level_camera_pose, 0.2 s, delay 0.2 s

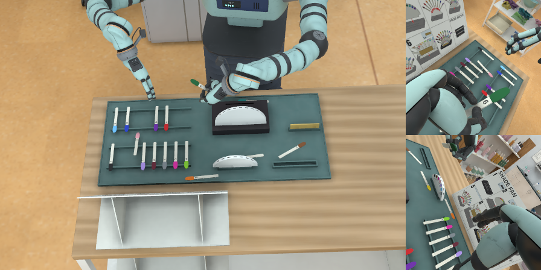R -264 1344 1132, 0 100 0, 51 0 -86, 81, tips 13 -10 103, 20 89 104, 5 90 105. L -72 1328 1103, -40 51 76, 52 -56 65, 0, tips 14 -29 91, 15 -48 92, 5 -36 57. Base. Camera 1605, -5 82 57, 100 6 0
R434836533500600500551500414081t500500500i500500500m500500500 L482832526460551576552444565000t500500500i500500500m500500500 B500500500

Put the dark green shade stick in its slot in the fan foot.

R441833533501599489547490412062t500513501i500484501m500486500 L482832526460551576551444565000t500497499i500503499
